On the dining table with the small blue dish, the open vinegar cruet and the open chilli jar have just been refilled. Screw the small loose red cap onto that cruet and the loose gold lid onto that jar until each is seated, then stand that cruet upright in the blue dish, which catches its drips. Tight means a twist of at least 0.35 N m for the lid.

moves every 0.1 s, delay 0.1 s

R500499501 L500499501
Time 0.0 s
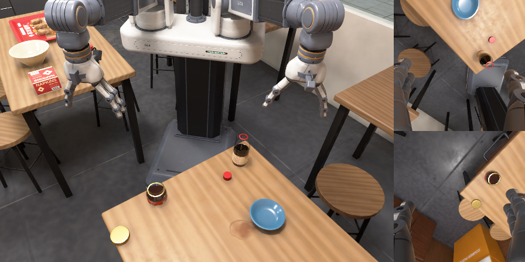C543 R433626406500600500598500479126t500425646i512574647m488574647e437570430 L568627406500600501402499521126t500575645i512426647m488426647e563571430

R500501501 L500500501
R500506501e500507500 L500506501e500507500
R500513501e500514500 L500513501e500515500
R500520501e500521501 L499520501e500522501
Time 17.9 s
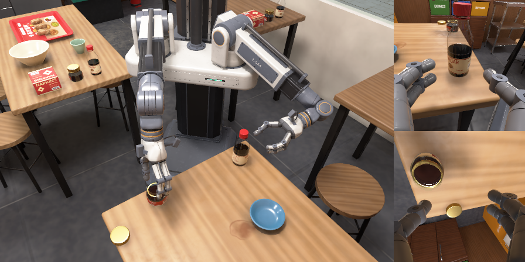C543 R468677378498594465561473426080t500451646i512548647m488548647e468622425 L563691439411526463462500593068t500543645i512458647m488458647e601666478

R458524471493469515500
R460524473494471514500
R467519478496476512500
R475513484497482510500
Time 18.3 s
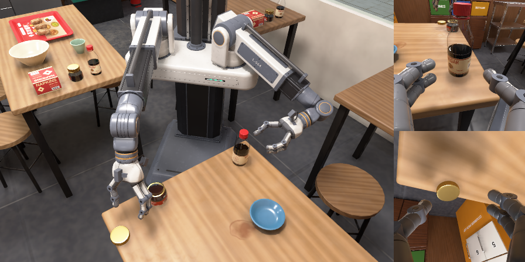C543 R449689364498590455593485466080t500451646i512548647m488548647e451635416 L563691439411526463462500593068t500543645i512458647m488458647e601666478

R487506491498490506500
hold
R500499501
hold
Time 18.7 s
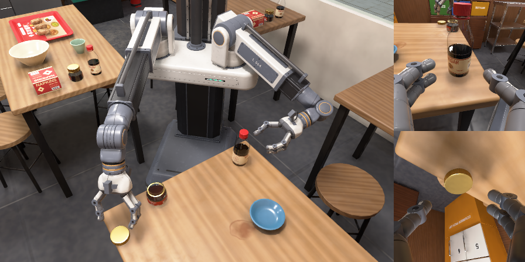C543 R444692361497588453597492478080t500451646i512548647m488548647e448637415 L563691439411526463462500593068t500543645i512458647m488458647e601666478

hold
hold
R500498501
R501498501
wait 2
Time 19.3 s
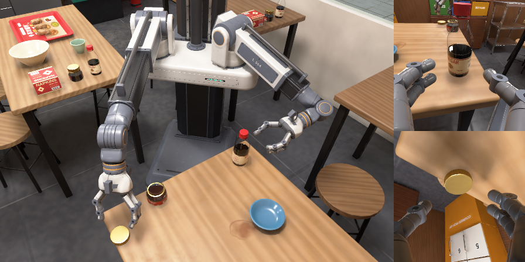C543 R445692361497588453597492478080t500451646i512548647m488548647e448637415 L563691439411526463462500593068t500543645i512458647m488458647e601666478

hold
R499502498t500509500i500492500m500492500
R499507495t500513500i500488500m500488500
R499513492i500488500m500488500
R499517491t500510500i500489500m500489500
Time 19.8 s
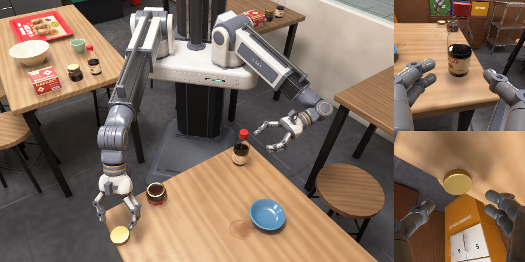C543 R444693360497588453597492478067t500458646i512542647m488542647e448638414 L563691439411526463462500593068t500543645i512458647m488458647e601666478

R499520492t500503500i500497500m500497500
R500520494t500502500i500497500m500497500
R500517497t500502500i500498500m500498500
R500512499t500506499i500495499m500495499
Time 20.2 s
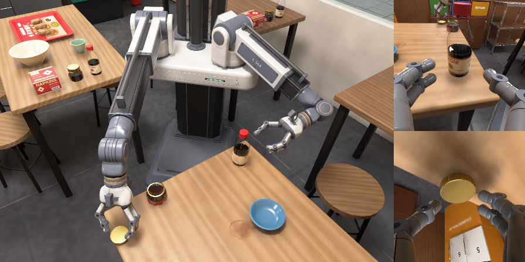C543 R444702357497589454597492478052t500465646i512534647m488534647e448645410 L563691439411526463462500593068t500543645i512458647m488458647e601666478

R499505501t500502500i500498500m500498500
Rt500506499i500495499m500497499
Rt500507499i500493499m500496499
R500501501t500509498i500491499m500495499
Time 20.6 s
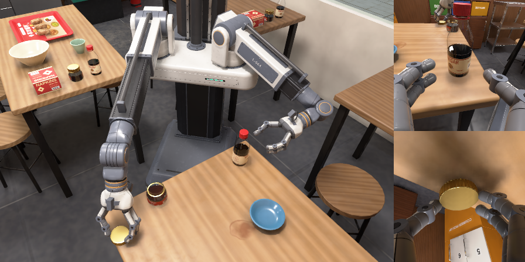C543 R444705356497588453597492478049t500466645i512534647m488530646e448648410 L563691439411526463462500593068t500543645i512458647m488458647e601666478

Rt500509498m500496499
Rt500508499m500498500
Rt500506499i500492499
Rt500505499i500493499m500501500
Rt500504499i500494499m500502500
Rt500504500m500502501
R502501502t500504500m500502501
R510500504t500505499i500493499m500501500
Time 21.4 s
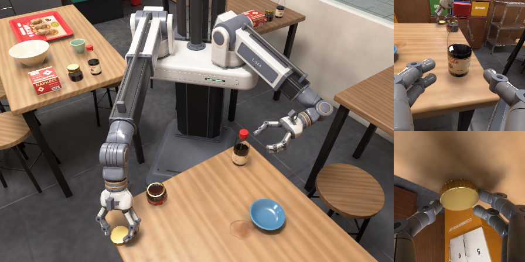C543 R444705356497588453597492478047t500467645i512534646m488528646e448648410 L563691439411526463462500593068t500543645i512458647m488458647e601666478

R521500507
R534500511
R543500515t500506499m500499500
R548499516
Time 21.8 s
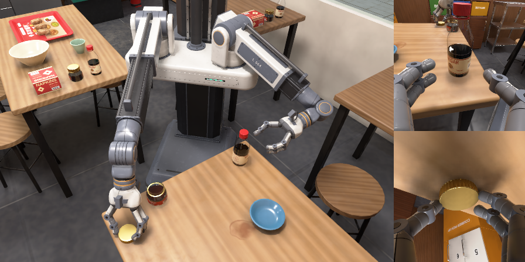C543 R452705358497588453597492478047t500467645i512534646m488528646e454648412 L563691439411526463462500593068t500543645i512458647m488458647e601666478

R550500517t500507499i500493499
R550500517
R550500517t500506499
R549500516
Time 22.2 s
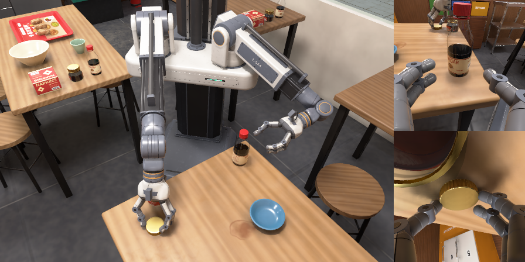C543 R472705365497588453597492478047t500467645i512534646m488528646e471647418 L563691439411526463462500593068t500543645i512458647m488458647e601666478

R549500516i500494499
R549500516t500505499
R547500515m500501500
R538500513
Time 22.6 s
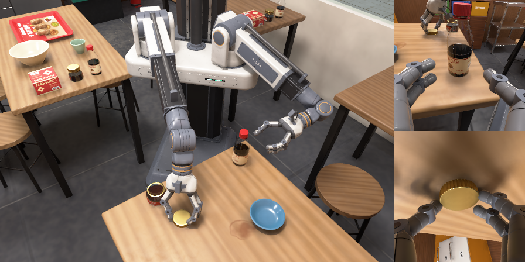C543 R494705371497588453597492478047t500467645i512534646m488528646e492647425 L563691439411526463462500593068t500543645i512458647m488458647e601666478

R528500510
R515500506i500493499
R506500502t500506499m500499500
Ri500492499
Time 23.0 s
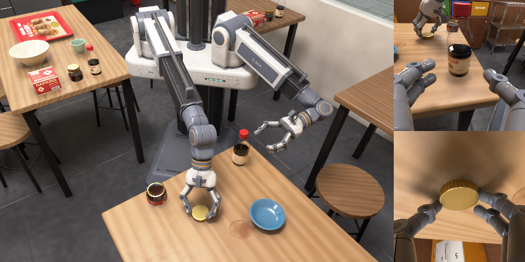C543 R504705374497588453597492478047t500467645i512534646m488528646e499647427 L563691439411526463462500593068t500543645i512458647m488458647e601666478

hold
Rt500505500i500494500 L499496500501500500500t500504500i500496500m500496500
R499499501t500502500i500498500 L498484499504499498500t500506500i500493500m500493500
Rt500499500i500501500m500501500 L496470497509498495500
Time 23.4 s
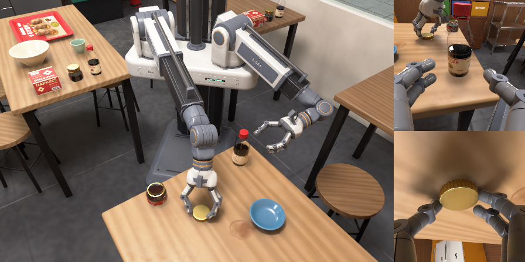C543 R504705374497588453597492478047t500467645i512534646m488528646e499647427 L563691439411526464462500593070t500544645i512457647m488458647e601665478

R499498500t500498500i500502500m500503500 L492453493515496492500
Rt500496500i500503500m500505500 L486444488520493490500
R499496500t500496500i500504500m500506500 L476449477524491488500
R499493501499500499500t500489500i500512500m500515501 L466461465525489487500
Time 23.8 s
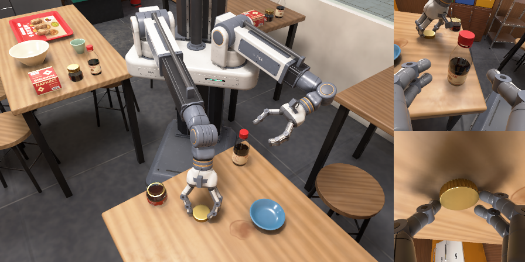C543 R504704374497588453597492478051t500464645i512536646m488530646e499647427 L560675436416542466457486589081t500549645i512452647m488452647e595645475

R498484502499501498500t500483500i500517500m500521501 L459473456525487486500
R494475506498504495500i500513500 L455481453523485486500
R486470515496512487500 L454488452521484486500
R477471524495521478500 L453493452520483486500
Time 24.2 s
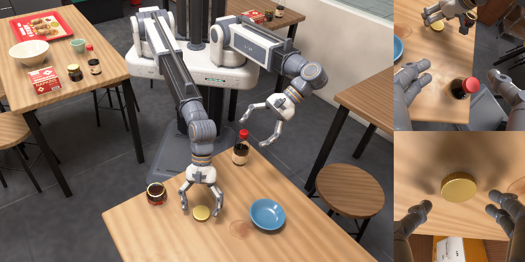C543 R504699375499588452596488476083t500449646i512551647m488549647e497643429 L545663419433569473438467571081t500549645i512451647m488452647e575623459

R472473530495525471500 L453497451519483486500
R471475531495526469500 L453499451517482485500
R471478531496526468500m500501500 L454503452516481484500
R471481530497525466500 L454508453515480484500
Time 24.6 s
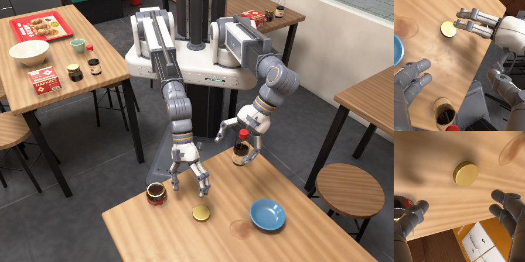C543 R494688386513582444573454450089t500446645i512553647m488552647e481637445 L526663399455588482417467545081t500549645i512451647m488452647e551613435

R470485528499524465500 L456518454514480483500
R470490525501523464500 L460528459513480482500
R471496521502522463500 L471542471510482484500
R472501519503522462500 L482552482507485487500
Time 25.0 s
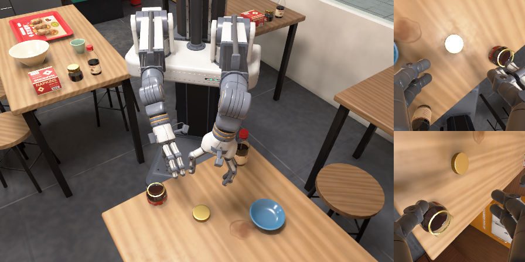C543 R482682397529570434522429433089t500446645i512553647m488553647e463637463 L509670381483598494402483514081t500549645i512451647m488452647e523613410

R473506515505520461500 L491550491504489490500
R473512512506518460500 L495538496502492493500
R473517508507516460500 L498520499501496496500
R474520507508515460500
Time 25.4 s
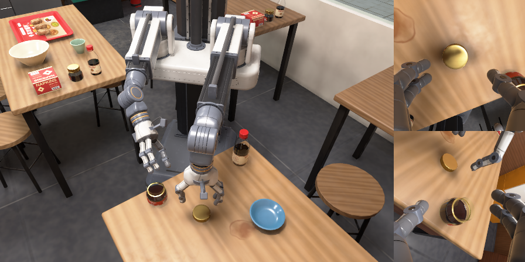C543 R471684403543554427462438432089t500446645i512553647m488553647e448647473 L504690375499600500400499496081t500549645i512451647m488452647e510629400

R475522505509513460500 L500499501
R476522504509511461500
R481518503508508468500
R486512503506505476500
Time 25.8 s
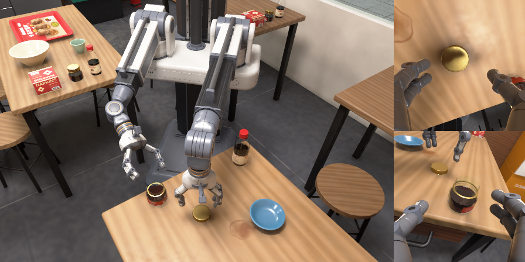C543 R461693405554534423425479438089t500446645i512553647m488553647e435663475 L504692375500600500400500495081t500549645i512451647m488452647e509630400

R493505502503502487500
hold
hold
R501499501500500500500
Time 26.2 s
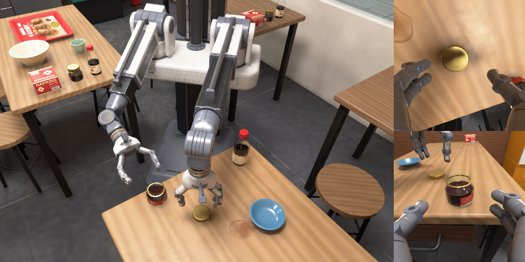C543 R457696406557526422419500441089t500446645i512553647m488553647e430670475 L504692375500600500400500495081t500549645i512451647m488452647e509630400

hold
R500499501
L501498501
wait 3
R504502496t500505500i500495500m500496500 L501503501t500493500i500505500m500505500
R509505491 L502508501
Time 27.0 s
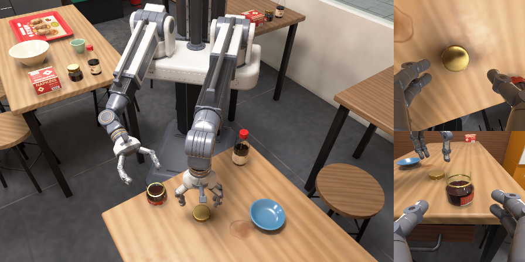C543 R457697406557526422419500441089t500446645i512553647m488553647e430670476 L504692375500600500400500495081t500549645i512452647m488452647e509630400

R514509485i500495500m500496500 L503514501
R517511482t500502500i500495500m500496500 L504518502t500496500i500505500m500505500
R519510479i500495500m500495500 L503521502t500496500i500505500m500505500
R519508478t500502500i500495500 L502520501t500496500i500505500m500505500
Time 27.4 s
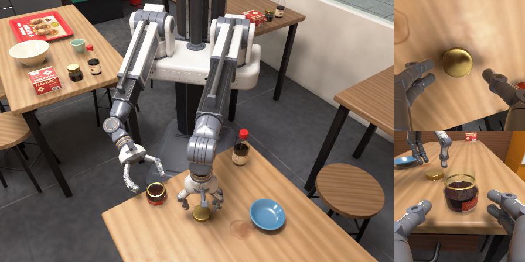C543 R464701398557526422419500441078t500451645i512546646m488547647e435675468 L505700376500600500400500495066t500541645i512458647m488458647e510637400

R516504481t500503500i500495500m500495500 L501516500t500495500i500505500m500505500
R511502486t500503500i500495500m500495500 L501512501t500495500i500505500m500505500
R506500493t500503500i500495500m500495500 L500505501t500495500i500505500m500505500
Rt500503500i500500501m500495500 Lt500495500i500505500m500505500
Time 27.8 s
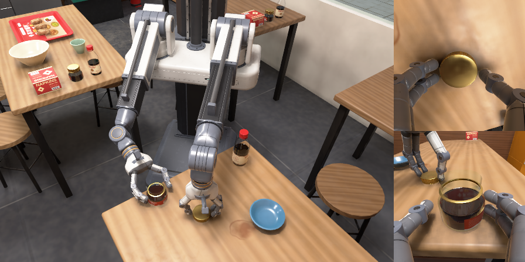C543 R469703391557526422419500441071t500454645i512541646m488542647e438676462 L505706376500600500400500495056t500536645i512463647m488463647e511641400

Rt500505500i500501500m500495500 Lt500495500i500505500m500505500
Rt500505500m500495500 Lt500501500i500505500m500505500
Rt500505500m500501500 Lt500497499i500503499m500503499
Rt500505500m500502500 Lt500490498i500506499m500506499
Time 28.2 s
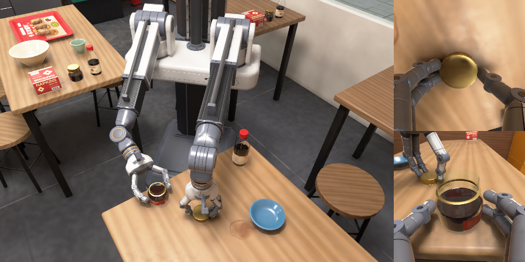C543 R469703391557526422419500441064t500459645i512542647m488538647e439677462 L505706375500600500400500495051t500535646i512467647m488467647e510642400

Rt500502500i500498500m500497500 Lt500484496i500509498m500509498
Rt500507499i500493500m500492499 Lt500484497i500510498m500510498
Rt500512498i500489499m500488498 Li500511498m500511498
Rt500514498i500490499m500488498 Lt500485497
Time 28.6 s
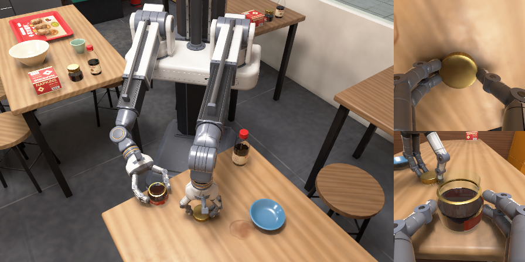C543 R469703391557526422419500441060t500461645i512539647m488538647e439677462 L505706375500600500400500495048t500532645i512467647m488467647e510642400

Rt500516497i500489498m500486498 L500497501i500512498
L499488502
Ri500489499 L496477504
L486467510500498500500
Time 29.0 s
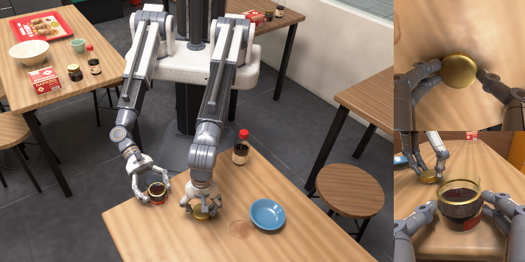C543 R469703391557526422419500441059t500462645i512538646m488538647e439677462 L505701376500600500400500495048t500532645i512467647m488467647e510638401

L475462517500496500500
L465462523500494500500
L460465526500494500500
L457470528500494500500
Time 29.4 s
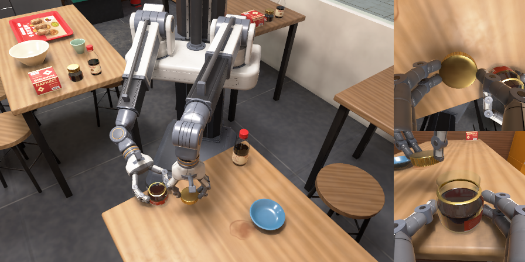C543 R469703391557526422419500441059t500462645i512538647m488538647e439677462 L494689383500600500401500489048t500532645i512467647m488467647e503629406

L455476529500493500500
L454485529500493501500
L455491529500493501500
L463495524501494500500
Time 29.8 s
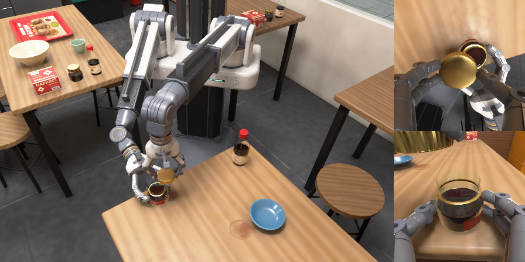C543 R469703391557526422419500441059t500462645i512538647m488538647e439677462 L473680396500600500402500478048t500532645i512467647m488467647e484620419

L473497518501496500500
L486498509
hold
L500499501
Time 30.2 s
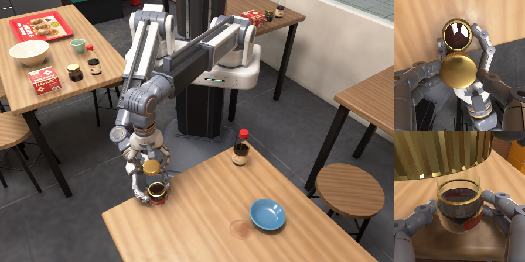C543 R469703391557526422419500441059t500462645i512538647m488538647e439677462 L466680400500600500403500475048t500532645i512467647m488467647e478620423

hold
hold
hold
L505503489
L510508477
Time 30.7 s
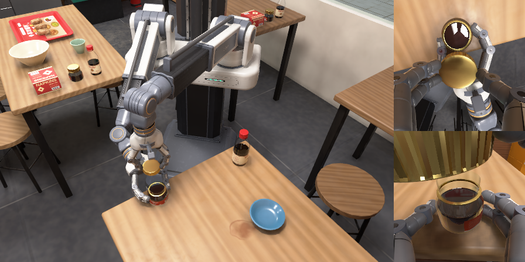C543 R469703391557526422419500441059t500462645i512538647m488538647e439677462 L466680400500600500403500475048t500532645i512467647m488467647e478620423

L511515474
L509518480
L505512489
hold
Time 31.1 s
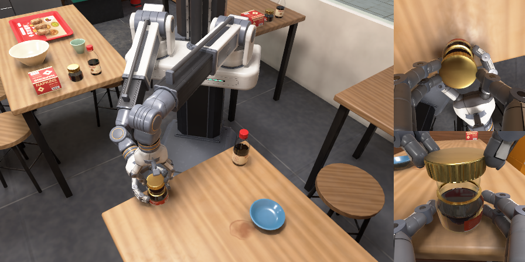C543 R469703391557526422419500441059t500462645i512538647m488538647e439677462 L470686391500600501403500475048t500532645i512467647m488467647e480625414

hold
L501498501499500500500
hold
L500499501
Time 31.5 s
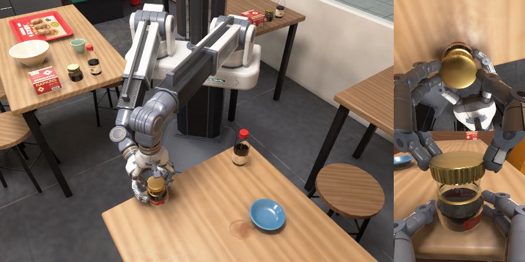C543 R469703391557526422419500441059t500462645i512538647m488538647e439677462 L470687390500600500403500475048t500532645i512467647m488467647e481626413

L500501501
L500503502
L501504502
L501504501
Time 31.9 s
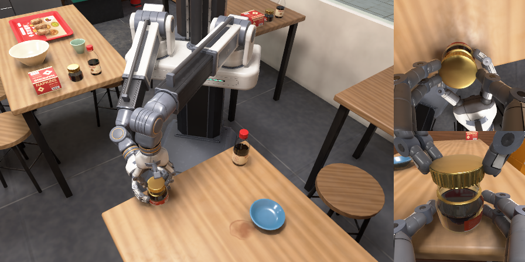C543 R469703391557526422419500441059t500462645i512538647m488538647e439677462 L470688390500600500403500475048t500532645i512467647m488467647e481627414

L501504500
L500505500
L500505501
L500505501
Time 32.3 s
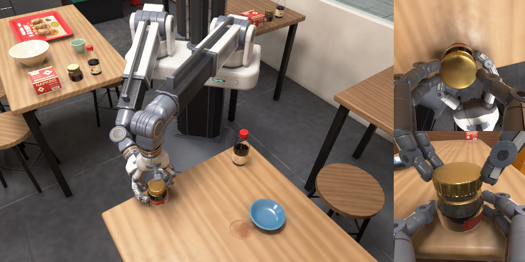C543 R469703391557526422419500441059t500462645i512538647m488538647e439677462 L470691390500600500403500475048t500532645i512467647m488467647e481629413

L500504501
L500498501
hold
hold
